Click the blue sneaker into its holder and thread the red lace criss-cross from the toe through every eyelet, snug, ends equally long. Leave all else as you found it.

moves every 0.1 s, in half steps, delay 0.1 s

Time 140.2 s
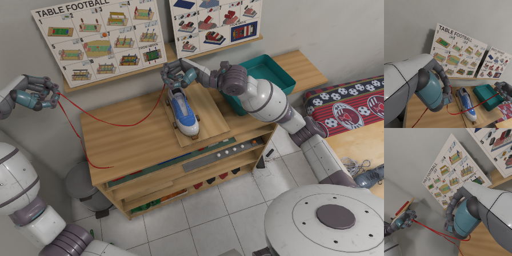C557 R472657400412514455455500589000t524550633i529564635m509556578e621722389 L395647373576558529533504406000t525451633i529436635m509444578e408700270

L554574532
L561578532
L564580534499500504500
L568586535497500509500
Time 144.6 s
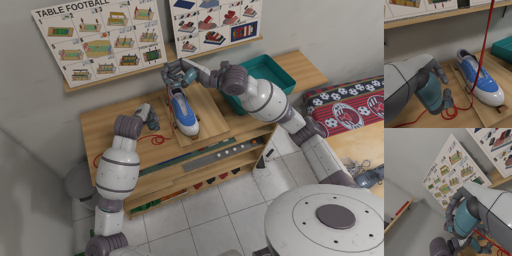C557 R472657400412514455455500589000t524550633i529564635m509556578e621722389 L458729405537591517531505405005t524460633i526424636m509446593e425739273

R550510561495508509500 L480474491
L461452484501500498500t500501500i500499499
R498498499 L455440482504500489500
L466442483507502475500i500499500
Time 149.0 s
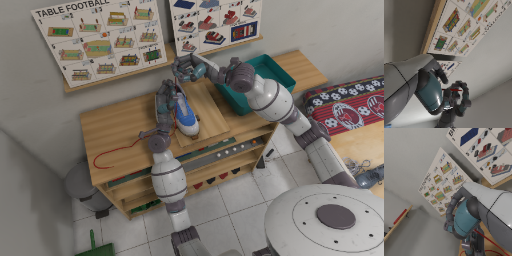C557 R480658410409508459459500591000t524550633i529564635m509556578e628726387 L479675410551415515528500404006t524461633i526423635m509446593e493783287

hold
hold
L505486504e479494499
L511474506e460488500
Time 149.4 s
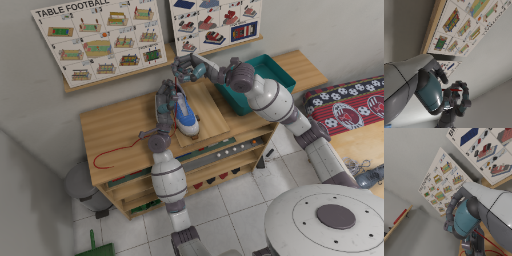C557 R480658410409508459459500591000t524550633i529564635m509556578e628726387 L479675410551415515528500404006t524461633i526423635m509446593e493783287

L513466507e460486505
L511468506e471486509
L511466506e477486511
L511468504e477486511
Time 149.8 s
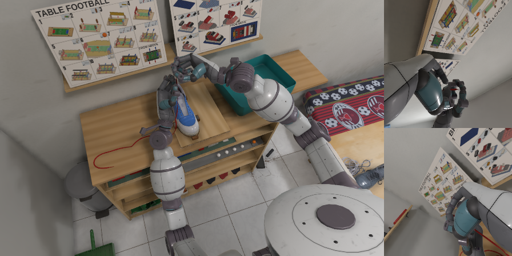C557 R480658410409508459459500591000t524550633i529564635m509556578e628726387 L481669411551415514527500404006t524461633i526423635m509446593e486781288

L508482503e485492505
L504494501
hold
Lt500498500i500502500
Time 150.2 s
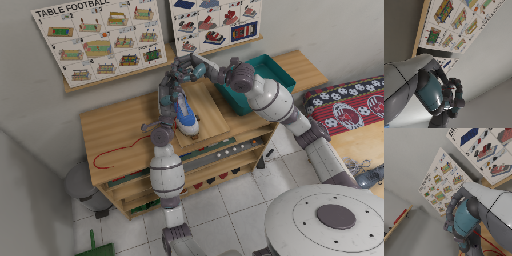C557 R480658410409508459459500591000t524550633i529564635m509556578e628726387 L483664412551415514527500404006t524461633i526423635m509446593e483779289

Lt500495500i500505500
hold
Lt500496500i501505500
Lt500497500i501505500
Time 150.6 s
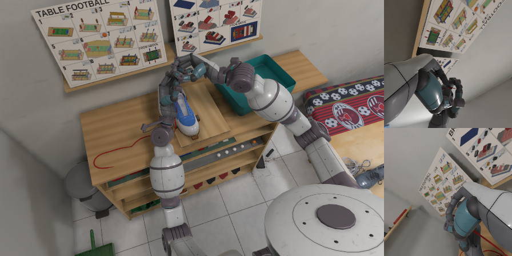C557 R480658410409508459459500591000t524550633i529564635m509556578e628726387 L483664412551415514527500404001t524457633i527427636m509446593e483779289

Li501505500
Lt500497500i500505500
Lt500496500i500505500
Lt500496500i500505499
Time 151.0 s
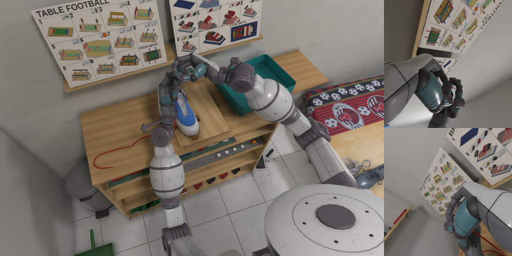C557 R480658410409508459459500591000t524550633i529564635m509556578e628726387 L483664412551415514527500404000t524454633i528432636m509446593e483779289

Lt500496500i501505499
Lt500495499
Lt500499499i500501499
Lt501496498i501504498m500500499
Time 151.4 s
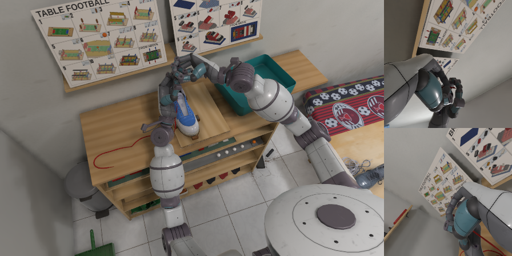C557 R480658410409508459459500591000t524550633i529564635m509556578e628726387 L483664412551415514527500404000t524452634i528435636m509446593e483779289

Lt501494497i501506496m500501496
Lt501493497i501507496
R500500500503500492500t502509496 L494498500497500514500t501492496i501507495m500500496e466490494
R498500499506500479500t502508496i501492496 L486494497490500541500m500500496e408466484
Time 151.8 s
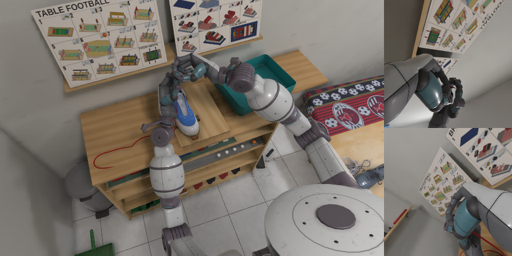C557 R480658410409508459459500591000t524550633i529564635m509556578e628726387 L483664412551415514527500404000t524452634i528435636m509446590e483779289

R496496499510500467500i500493496 L476492491482500562500m500500496e373446482
R493496495512500462500 L472492490479500571500m500500496e364430483
R497498497512500462500t501507496 L475490493478498573500m500500496e354410481
R498498499512500462500 L478484496478498573500m500500496
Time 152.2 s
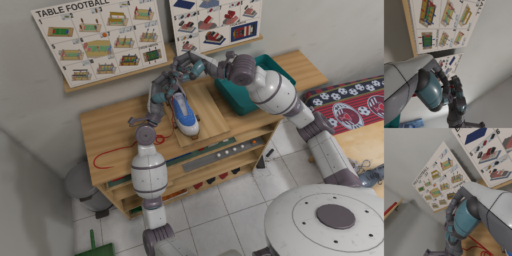C557 R479659410413528460459503591000t523550633i528564635m509556578e628714391 L481664411578441522527500404000t524451633i528435636m509446585e462769287

R498500499512500462500t502507497 L481484495477500575500m500500496
R496496499512500462500 L481482493477500575500m500499497
R496498499512500462500 L483480494479500575500m500499498
R496498499512500462500e473416511 L487478495480500574500m500498498
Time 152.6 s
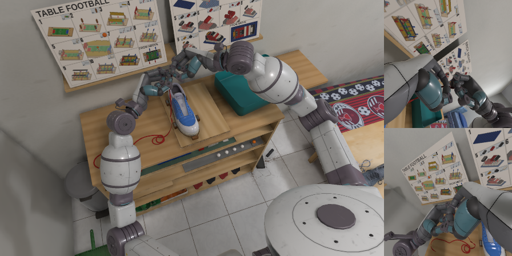C557 R480660410424553463461507592000t523550633i528564635m509556578e624698395 L479663411596491527527500404000t524451633i528435636m509446580e435745284

R498498499509502469500i501494497 L491480497482498562500
R500496500506502483500 L494488498490498535500
R500500500502500494500
hold
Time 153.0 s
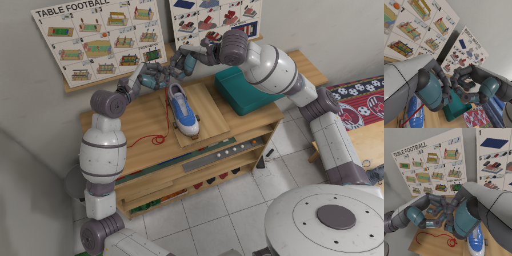C557 R480660410436570468463509592000t523550633i528564635m509556578e620685397 L477661410591532526528501404000t524451633i528435636m509444578e423724287

hold
hold
hold
R502498501 L503498499
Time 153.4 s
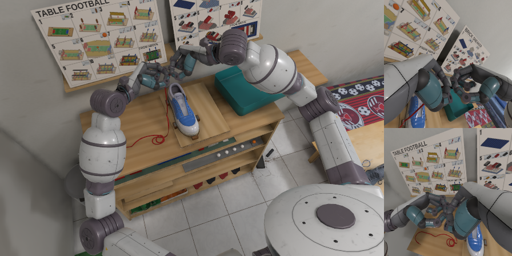C557 R480660410437570467463509592000t523550633i528564635m509556578e620685397 L477662410591533526528500404000t524451633i528435636m509444578e422723287

hold
hold
hold
hold
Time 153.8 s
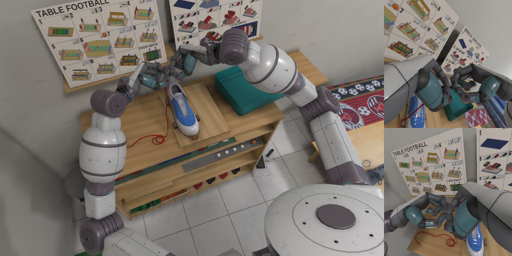C557 R480660410437570467463509592000t523550633i528564635m509556578e620685397 L477661410591533526528501404000t524451633i528435636m509444578e422723287

hold
L496500499t501491496i502509495m500500501
L494502498t502486493i503513492
L494502498t502485492i503515491
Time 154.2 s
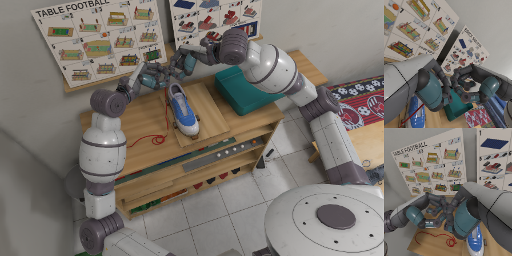C557 R480660410437570467463509592000t523550633i528564635m509556578e620685397 L477661410591533526528501404000t524451633i528435636m509444578e422723287

Lt502485491
hold
Li503515490m500500499
hold
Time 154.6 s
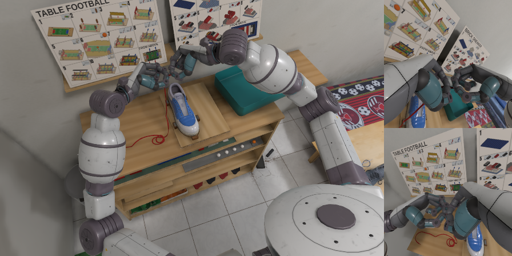C557 R480660410437570467463509592000t523550633i528564635m509556578e620685397 L476662410591533526528501404000t524451633i528436636m509444579e422723286

hold
L497500501
hold
hold
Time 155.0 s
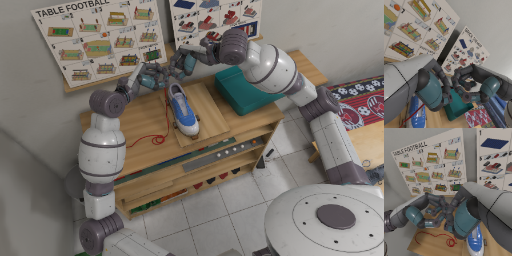C557 R480660410437570467463509592000t523550633i528564635m509556578e620685397 L476662410591533526528501404000t524451633i528436636m509444578e422723286

hold
hold
hold
hold
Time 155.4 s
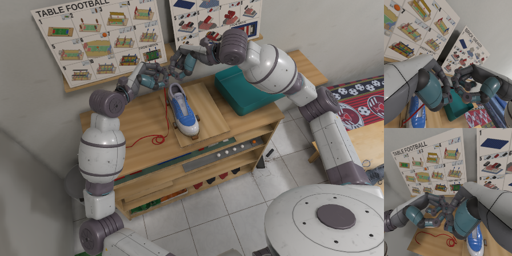C557 R480660410437570467463509592000t523550633i528564635m509556578e620685397 L476662410591533526528501404000t524451633i528436636m509444578e422723286

hold
hold
hold
hold
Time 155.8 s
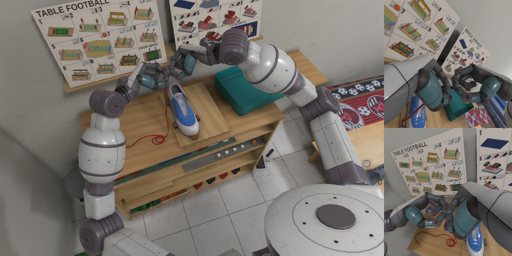C557 R480660410437570467463509592000t523550633i528564635m509556578e620685397 L476662410591533526528501404000t524451633i528436636m509444578e422723286

hold
hold
hold
Rt502506497i501495497m500500501
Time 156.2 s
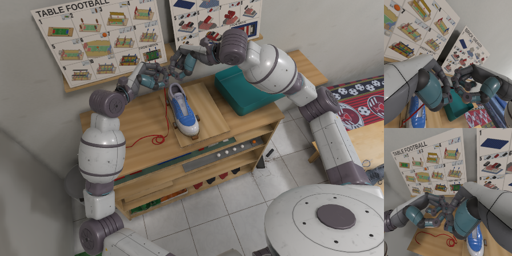C557 R480660410437570467463509592000t523550633i528564635m509556578e620685397 L476662410591533526528501404000t524451633i528436636m509444578e422723286

Rt501500498i500501498m500499506
Rt501494500i499508500m500501509
Rt501492501i499511501m500499512
Rt501492501i499510501
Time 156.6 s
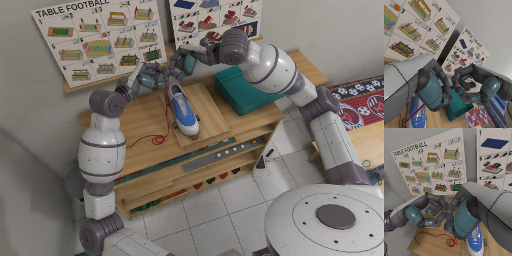C557 R480660410437570467463509592000t523548632i528567634m509555584e620685397 L476662410591533526528501404000t524451633i528436636m509444578e422723286

Ri499505500
Rt500499500i500501500m500500502
hold
Ri500499500
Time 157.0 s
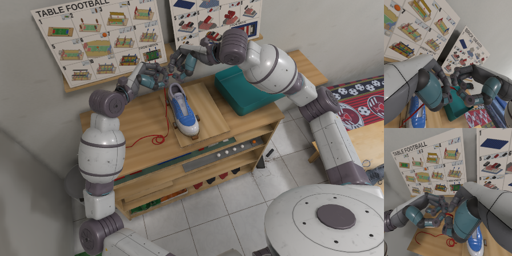C557 R480660410437570467463509592004t524541633i526576635m509554592e620685397 L476662410591533526528501404000t524451633i528436636m509444578e422723286

hold
L494504498
L483512494
R508492503 L474518489
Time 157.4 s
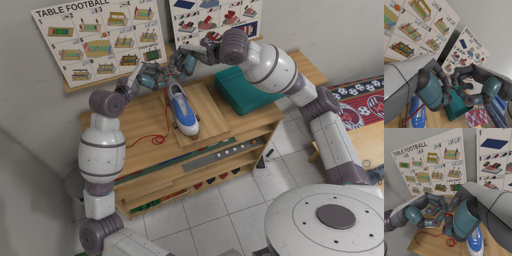C557 R480660410437570467463509592003t524542633i527575635m509555593e620685397 L476662410591533526528501404000t524451633i528436636m509444578e422724286

R520478509 L471518487
R534470517 L478514490
R544472520
R549478522
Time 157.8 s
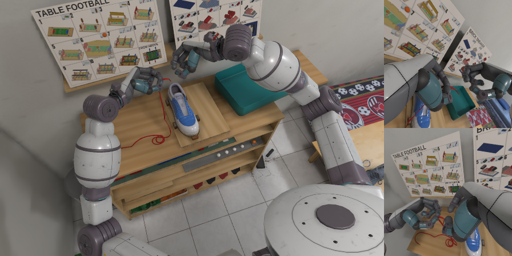C557 R483656412437570467463509592003t524542633i527575635m509555593e622684397 L470665408591533526528501404000t524451633i528436636m509444578e421725282

R551482525
R538486518
R518492509
hold
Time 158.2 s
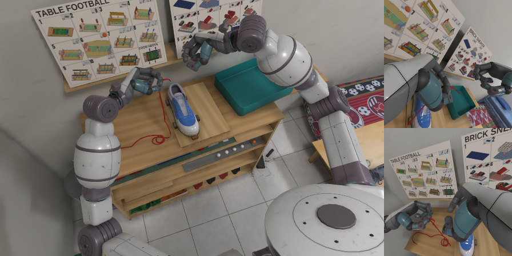C557 R493652417436570467463509592003t524542633i527575635m509555593e629683397 L470665408591533526528501404000t524451633i528436636m509444578e421726282

hold
R500502500
hold
hold
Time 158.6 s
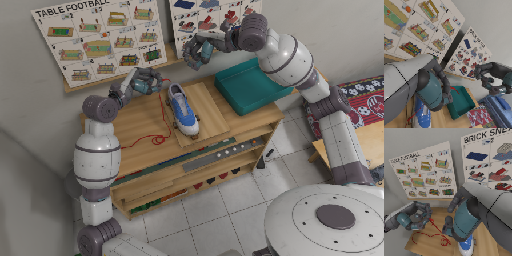C557 R494652417437570467463509592003t524542633i527575635m509555593e629683397 L470666408591533526528501404000t524451633i528436636m509444578e421725282

R502502501 L502500501
hold
hold
hold
